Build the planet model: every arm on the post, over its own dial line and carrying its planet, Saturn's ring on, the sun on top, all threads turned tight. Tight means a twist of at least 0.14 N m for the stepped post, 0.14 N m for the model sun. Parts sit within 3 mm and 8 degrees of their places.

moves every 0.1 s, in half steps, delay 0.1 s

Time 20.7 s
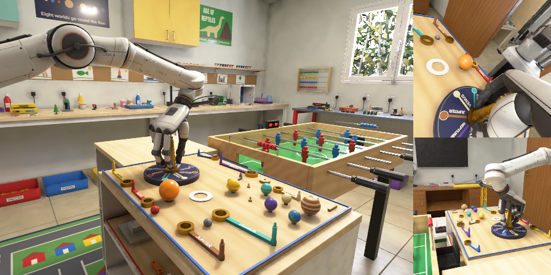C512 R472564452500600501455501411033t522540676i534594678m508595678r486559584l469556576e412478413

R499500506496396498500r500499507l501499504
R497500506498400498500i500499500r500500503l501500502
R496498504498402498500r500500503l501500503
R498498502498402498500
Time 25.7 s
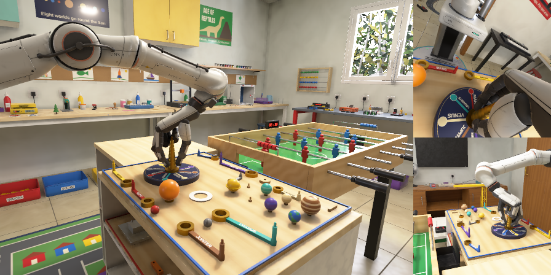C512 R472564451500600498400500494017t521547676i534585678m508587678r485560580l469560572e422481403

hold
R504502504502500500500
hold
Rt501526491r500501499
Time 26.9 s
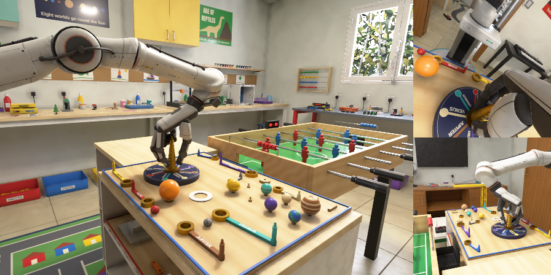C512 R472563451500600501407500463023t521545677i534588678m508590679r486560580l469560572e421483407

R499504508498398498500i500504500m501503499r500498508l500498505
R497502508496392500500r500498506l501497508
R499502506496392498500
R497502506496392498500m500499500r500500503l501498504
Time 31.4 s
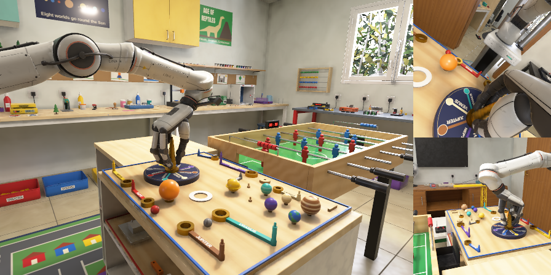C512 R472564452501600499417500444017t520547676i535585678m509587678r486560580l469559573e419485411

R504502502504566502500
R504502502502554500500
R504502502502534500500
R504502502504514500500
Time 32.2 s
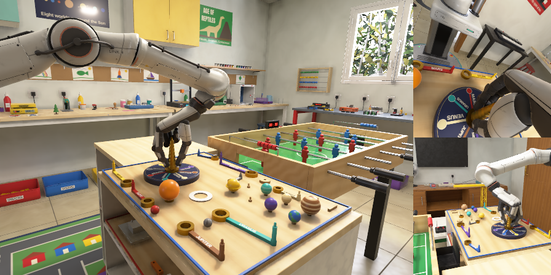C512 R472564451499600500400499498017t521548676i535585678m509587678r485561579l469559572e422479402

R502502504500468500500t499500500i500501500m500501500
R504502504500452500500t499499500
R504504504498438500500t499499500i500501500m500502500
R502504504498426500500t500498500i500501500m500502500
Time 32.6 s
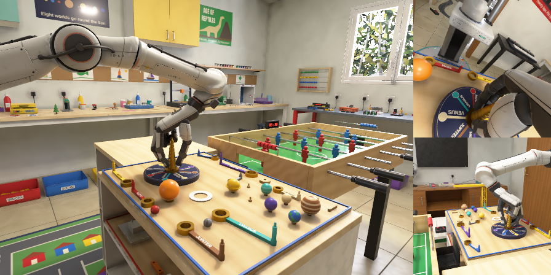C512 R472563452500600501403500475021t521546676i535587678m509589678r485561579l469559572e422482405

R501506506498412498500t500495500i500504500m500504500r500500501l500500501
R499506506496398498500t500494500i499507500m500506500r500499502l500500504
R499504506496392498500t500496500i499505499r500497509l501497507
R499502506496390498500i499502500m500501500r500498506l501498504
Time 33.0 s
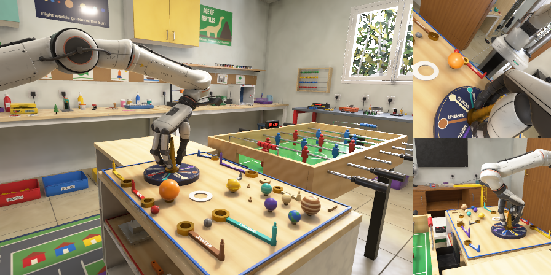C512 R472564452500600502438501421030t521541676i535591678m509593678r485560581l468559574e415481412

R497500506496392498500r501496506l501498506
R495500506496396498500r501498505l501498504
R498500504498400498500m500499500l501498504
R498502504498402498500l501500502
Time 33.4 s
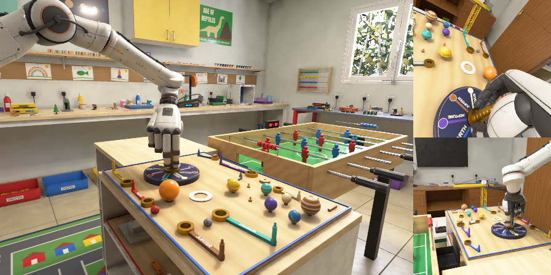C512 R472564452499600501514501401033t521540676i534594678m509595678r486556589l469556582e401463412

R496500504498404498500r499501502l501500502
R496502504500404498500
R496500502500406498500r500501502l500500501
R498502500500408498500
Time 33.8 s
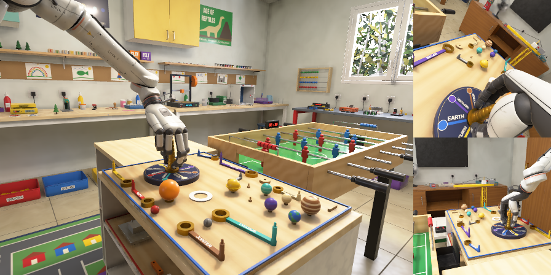C512 R471564453499600500577501436033t521540676i534594678m509594678r486556593l470555584e390447401

R498502502502408498500
R496502502502412498500
R496500500502424498500
R498502500502442498500
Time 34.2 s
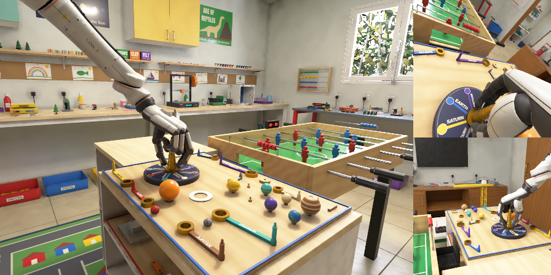C512 R471564452500600499600500500033t521540676i534594678m509594678r486557594l470555585e384437388

R500502502504468500500
R502502502502490500500
hold
hold
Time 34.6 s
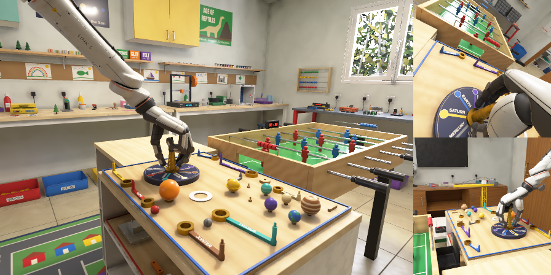C512 R470564452500600499596500528033t521540676i534594678m509594678r486557594l470555585e383435384

Rt500502500i500496500m500497500
Rt500504500i500494500m500494500
Rt500504500i500494499
Rt500504500i500493499m500494499
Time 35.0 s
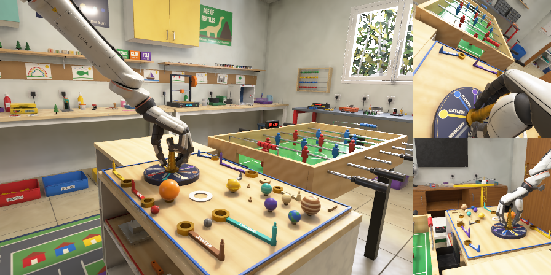C512 R470564452500600500596500528026t521542676i534589678m509590678r486557594l470555585e383435384

Rt500504500i500494500m500494500
Rt500504500i500501500m500499500
Rt500504499i499498499m500498499
Rt501514495i498493497m500493496r499501496l501501497
Rt502523492i498487496m499487494r500500496l501501496
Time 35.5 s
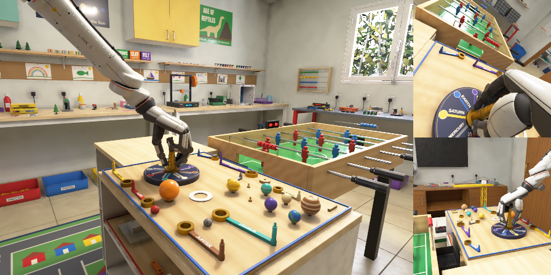C512 R470564452500600500596500528021t521545677i534587678m509588679r486557594l470555585e383435384

Rt503525492i498487496m499486494r500500496
R500502502500504500500t503525492i498487496r500500496l501501496
R500502504500526500500r500500496
R500502504500554502500r500501496l500501497
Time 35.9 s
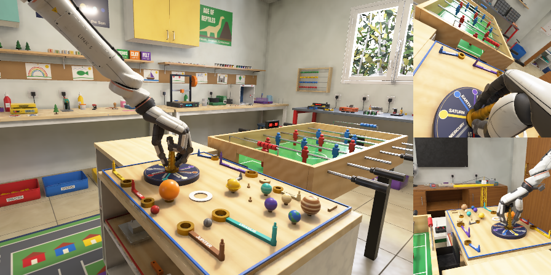C512 R470564452500600500596500527017t521547676i534585678m509586678r486557589l470557580e383435384

R499504506500574502500r500501496l500501497
R501504506498588500500
R501504506498594500500r499501496l500501497
R501504506498596502500
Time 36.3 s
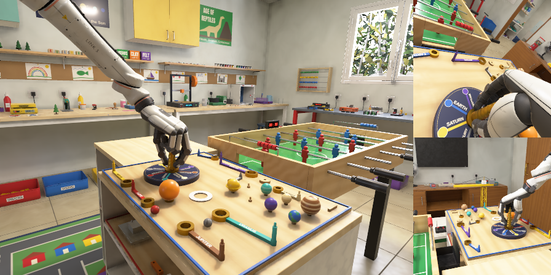C512 R471564452500600501597500476017t521547676i534585678m509586678r486558584l470558576e385439392

R501504506498596504500r499501497l500501497
R503504506498598504500
R503504506500598502500r500502499
R504504504500600502500
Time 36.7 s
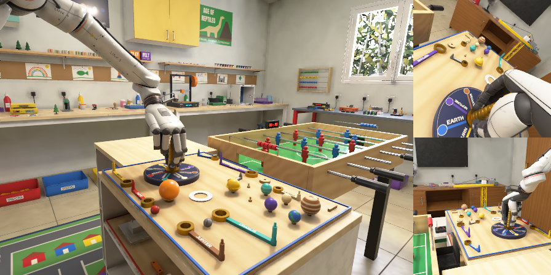C512 R471564452501600500556500417017t521547676i534585678m509586678r486559580l469559573e393452406

R504504504500604502500
R504504504502604502500
R504504502502610502500
R506504503504612504500
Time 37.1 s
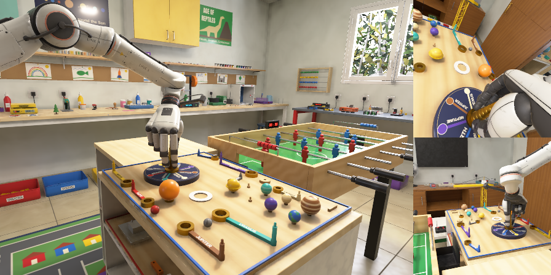C512 R472564452502600499482499402017t521547676i534585678m509586678r486560580l469559572e406471414

R506504503504608502500
R504504502502600502500
R504502502502590502500
R504502502504578502500
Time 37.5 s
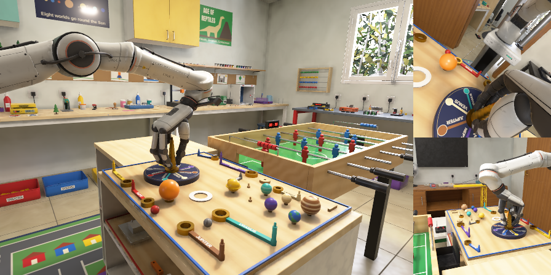C512 R472564452501600499417500445017t521547676i534585678m509586678r486560580l469559572e419485411

R504502502504566500500
R504502502504554500500
R504502502504532500500
R504502502504512500500
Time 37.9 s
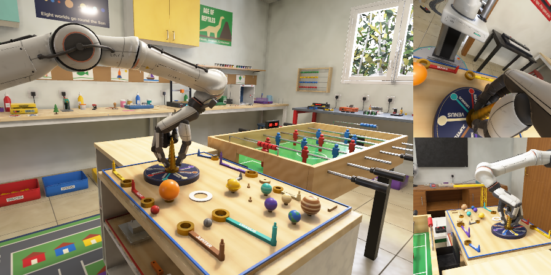C512 R472564451500600498400500493017t521547676i534585678m509586678r486560580l469559572e422481403

hold
hold
R502502502500492500500t501514496i498493498m500492497
R502502504500484500500t500501500i500499500m500499500
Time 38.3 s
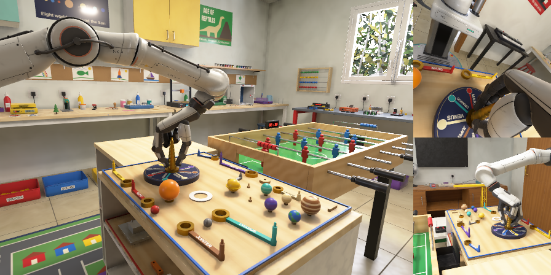C512 R472564451500600500400500498017t521547676i534585678m509586678r486560580l469559572e422479402

R504502504500468498500t500499500i500501500m500501500
R504502504500452498500t500499500i500501500m500502500
R504504504498438500500t500498499i500501499m500502499
R502506504498428500500t500498499i500502499m500502499
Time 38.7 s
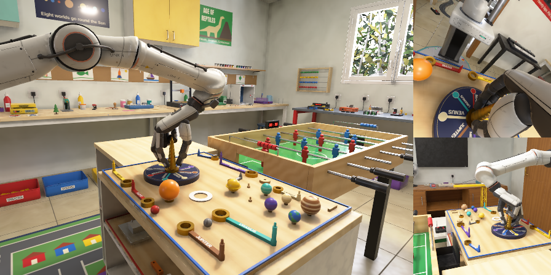C512 R472564452500600501403501475021t522545676i534587679m509588679r486560580l469559572e421482405

R501506506498412500500t500495500i500507499m500505499r500498503l500499502
R499504506496398498500m500505500r500499505l500499505
R499502506496390498500i499504501r500499505l500498505
R497500506496390498500m500500501r500498509l501497508
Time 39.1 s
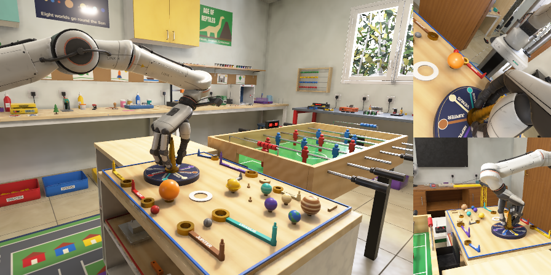C512 R472564452500600502438501422031t521541676i534593677m509593677r486559583l469558575e415481412

R497502506496394498500m500499500r500498507l501498506
R497502506498398498500i500499500r500499506l501499505
R498500504498400498500r500500503
R498500504498402498500l501500502
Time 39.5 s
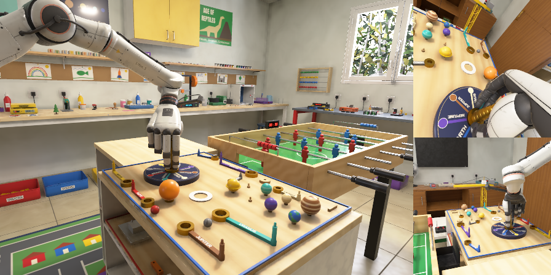C512 R472564452499600501514501401033t521540676i533594678m509594678r486557592l469556583e401463412

R496502504498402498500
R496502504500404496500
R496500502502404496500
R496500502500408498500
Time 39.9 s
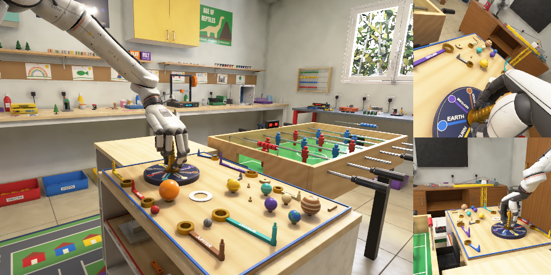C512 R471564452499600500577500437032t521540676i533594678m509593678r486557593l470556585e390447401

R498502502500410498500
R498502502502412500500
R496502500502424500500
R498500500502442498500
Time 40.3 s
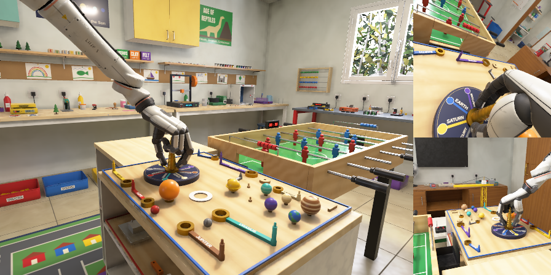C512 R471564452499600499600501501032t521540676i533594678m509593678r486557593l470556585e384437388

R500502502502468498500
R502502502504490500500
hold
hold
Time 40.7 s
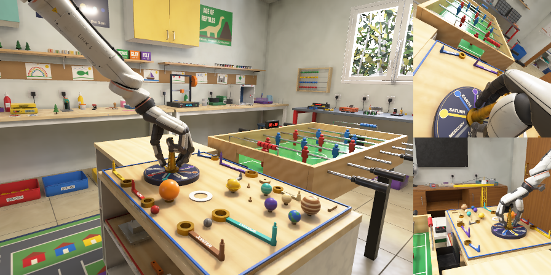C512 R470564452500600500596500528032t521540676i533594678m509593678r486557593l470556585e383435384

Rt500501500i500496499m500498500
Rt500503500i500494499m500496500
R500502502i500495500m500496500
Rt500503500i500497500m500495500
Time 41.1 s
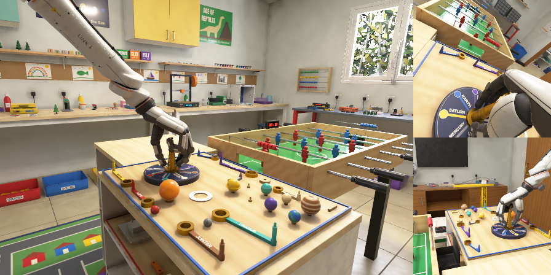C512 R470564452500600500596500528029t521541676i534590678m509591678r486557593l470556585e383435383

Rt500503500i500496500m500495500
Ri500501500m501500500
Rt500503501i500501500m500501500
Rt500503501
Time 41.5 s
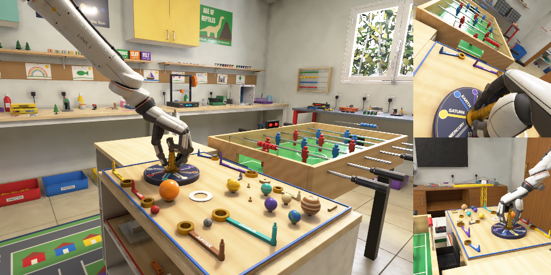C512 R470564452500600501596500528022t522544676i534587678m509588678r486557593l470556585e383435383

Rt500504500
Rt500505498i500497499m500497498
Rt501515495i499492498m500492497r500501497l500500497
Rt502524491i498488496m500487495r500500496l501500496
R502502504498504500500t502526491i498488496m500487495r500500496
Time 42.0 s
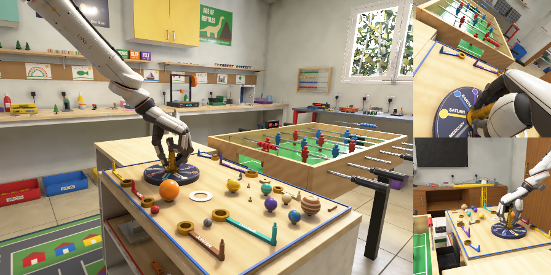C512 R470564452500600500596500528019t522547676i534587678m509588677r486558592l470556583e383435383

R502502504498526500500i498488496r500500496l501501496
R502502504500554500500r500500496
R501502506500576500500m499487495r500501496l501501497
R501502506498586500500r500501496l500501497
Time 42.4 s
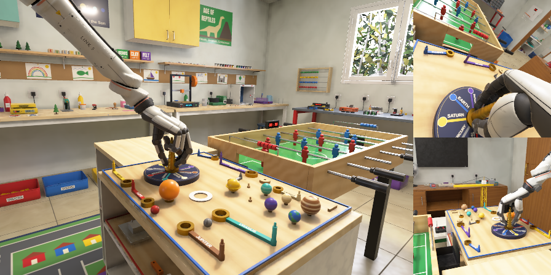C512 R470564452500600501600500501018t521548676i534586677m509588677r486557587l470557578e383436386

R503502506498594502500
R503502506498596502500t504526491r499501496l500501497
R504504504498596502500
R504504504498598502500i498490497r499501497l500501497
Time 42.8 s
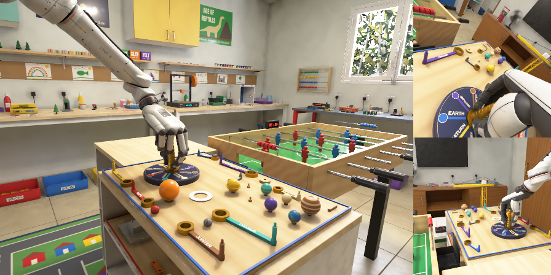C512 R471564452501600500577500436017t521548676i534586677m509587678r486558582l470558575e388445399

R504504504500600502500
R506504503500600502500r500502498
R506504503500604502500
R506504503500604504500
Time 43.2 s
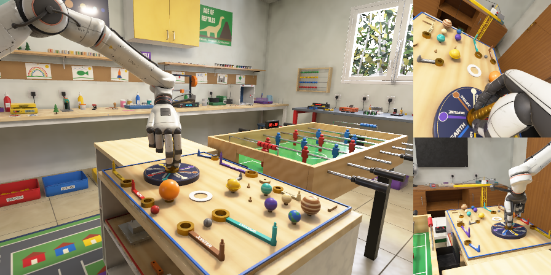C512 R471564452501600500512500401018t521548676i534586677m509587678r486560580l469559572e399461411

R506504501502608504500
R504504500502612502500
R504504500502608502500
R504504500502600502500
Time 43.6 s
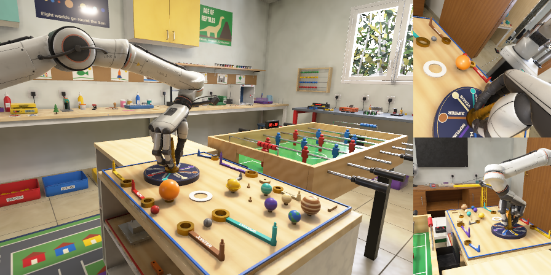C512 R472564452501600499435500424017t521548676i534586677m509587678r486560579l469559572e414481414

R504502500502588502500
R504502500504578502500
R502502500504566500500
R502502500502554500500
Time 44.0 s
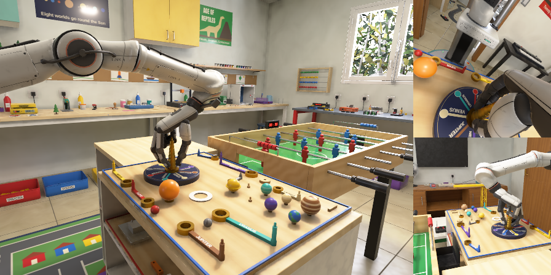C512 R472564451500600499402500478017t521548676i534586677m509587678r486560579l469559572e422484407

R502502502502532500500
hold
R502502502504502500500
hold
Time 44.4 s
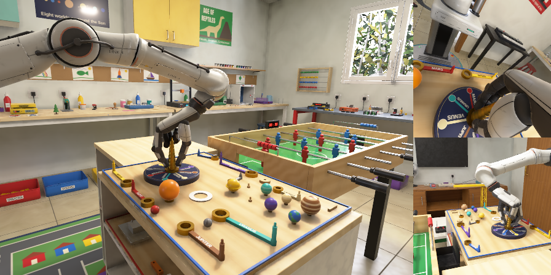C512 R472564451500600499400500498017t521548676i534586677m509587678r486560579l469559572e422479402

hold
R502502502500492500500t504521493i498491497m499490496
R502502502500484500500t501508498i499497499m500496499
R502502504500468500500t500499500i500501500m500501500
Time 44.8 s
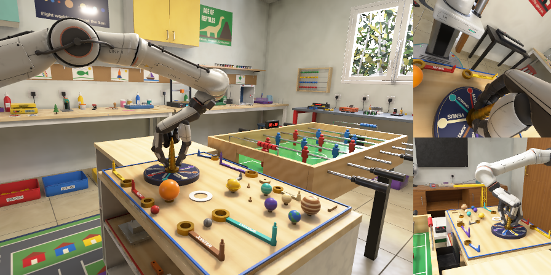C512 R472564451500600500400500494018t521548676i534586678m508587678r486560579l469559572e422479402

R502502504498452500500t499499500
R502504504498438498500t499499500i500501500m500502500
R502504504498428498500t499498500i500502500m500502500
R501504506498412500500t500494500i500505500m500505500r500499501l500499501
